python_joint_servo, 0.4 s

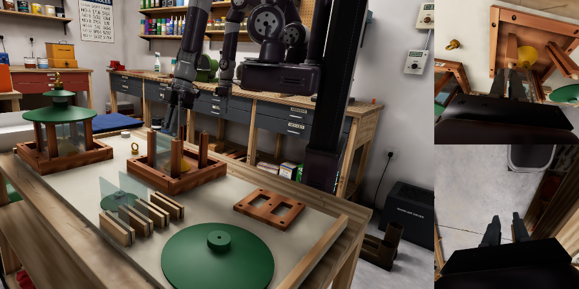R joints 2 31 46 99 3 4 -18, 362 -200 911, 0 0 -100, -22 98 0, 28. L joints 19 -7 86 91 -90 14 146, 289 328 944, 8 29 -95, -97 24 0, 15. Torso joints 840. Base. Camera -225 1024 1175, 42 -85 -31, -88 -46 7
right.servo_j([0.043, 0.538, 0.803, 1.721, 0.053, 0.075, -0.316])
right.gripper.move(0.028)
left.servo_j([0.337, -0.130, 1.507, 1.589, -1.570, 0.253, 2.543])
left.gripper.move(0.015)
torso.move(0.840)
base.move(0.000, 0.000, 0.000)

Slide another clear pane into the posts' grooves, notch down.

right.servo_j([0.042, 0.539, 0.802, 1.721, 0.052, 0.075, -0.314])
left.servo_j([0.328, -0.111, 1.210, 1.846, -1.467, 0.295, 2.350])
left.gripper.move(0.020)
